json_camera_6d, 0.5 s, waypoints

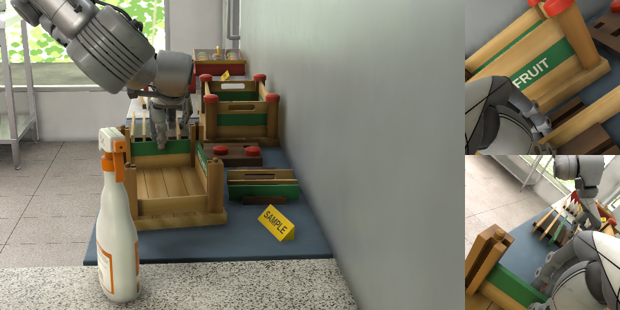R -168 -30 1445, -3 91 42, -24 -42 88, 12, tips 16 36 134, 26 65 135, 7 65 135, -11 43 70. L -159 -91 1791, 5 94 33, -99 9 -11, 2, tips 17 -41 134, 25 -59 135, 7 -59 135, -11 -43 69. Base. Camera 1336, 1 -94 -33
{"right": {"position": [-0.168, -0.030, 1.445], "rotation": [-0.971, 0.070, -0.227, -0.235, -0.415, 0.879], "gripper": 0.012, "thumb": [0.016, 0.036, 0.134], "index": [0.026, 0.065, 0.135], "middle": [0.007, 0.065, 0.135], "ring": [-0.011, 0.043, 0.070]}, "left": {"position": [-0.159, -0.091, 1.791], "rotation": [0.132, 0.323, -0.937, -0.990, 0.094, -0.107], "gripper": 0.002, "thumb": [0.017, -0.041, 0.134], "index": [0.025, -0.059, 0.135], "middle": [0.007, -0.059, 0.135], "ring": [-0.011, -0.043, 0.069]}, "base": [0.000, 0.000, 0.000]}

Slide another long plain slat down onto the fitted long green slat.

{"right": {"position": [-0.167, -0.048, 1.439], "rotation": [-0.971, 0.070, -0.227, -0.235, -0.415, 0.879], "gripper": 0.013, "thumb": [0.016, 0.036, 0.134], "index": [0.026, 0.065, 0.135], "middle": [0.007, 0.065, 0.135], "ring": [-0.011, 0.043, 0.071]}, "left": {"position": [-0.158, -0.091, 1.791], "rotation": [0.132, 0.323, -0.937, -0.990, 0.094, -0.107], "gripper": 0.000, "thumb": [0.019, -0.059, 0.127], "index": [0.023, -0.050, 0.132], "middle": [0.006, -0.049, 0.130], "ring": [-0.011, -0.044, 0.063]}, "base": [0.000, 0.000, -0.001]}
